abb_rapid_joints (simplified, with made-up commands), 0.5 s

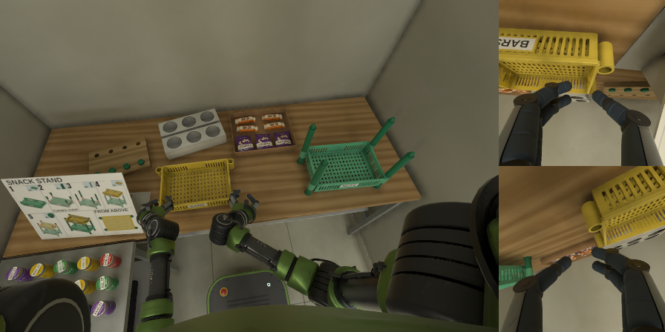R joints -52 -5 88 -52 -100 0, 456 -37 128, 80 -8 -59, 24 95 21, 29, tips 0 -24 146, 12 22 146, -12 22 146. L joints 2 -21 102 -55 -47 -50, 481 293 122, 73 -3 -68, 5 100 1, 30, tips 0 24 146, 12 -23 146, -12 -23 147. Torso joints 785. Base. Camera 98 -9 975, 50 -7 -86, -14 -99 0
T_ROB_R: MoveAbsJ [-51.6,-4.8,88.4,-51.8,-99.8,-0.4], v10, fine, tool0;
T_ROB_R: g_MoveTo 29.3;
T_ROB_R: Set_thumb [0.0,-24.0,145.6];
T_ROB_R: Set_index [11.5,22.4,146.3];
T_ROB_R: Set_middle [-11.5,22.3,146.2];
T_ROB_L: MoveAbsJ [2.0,-21.0,102.1,-55.3,-46.6,-49.8], v10, fine, tool0;
T_ROB_L: g_MoveTo 29.9;
T_ROB_L: Set_thumb [0.0,24.1,145.5];
T_ROB_L: Set_index [11.5,-22.9,146.5];
T_ROB_L: Set_middle [-11.5,-22.7,146.8];
Set_torso [785.2];
Set_base [0.0,0.0,0.0];

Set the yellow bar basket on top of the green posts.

T_ROB_R: MoveAbsJ [-50.5,6.3,70.6,-58.2,-91.1,-14.4], v200, fine, tool0;
T_ROB_R: g_MoveTo 29.5;
T_ROB_R: Set_thumb [0.0,-24.2,145.1];
T_ROB_R: Set_index [11.5,23.1,146.4];
T_ROB_R: Set_middle [-11.5,22.6,146.3];
T_ROB_L: MoveAbsJ [5.5,-16.1,93.1,-58.8,-43.0,-44.5], v100, fine, tool0;
T_ROB_L: g_MoveTo 29.8;
T_ROB_L: Set_thumb [0.0,24.0,145.1];
T_ROB_L: Set_index [11.5,-22.6,146.6];
T_ROB_L: Set_middle [-11.5,-23.3,146.8];
Set_base [-0.1,0.0,0.0];
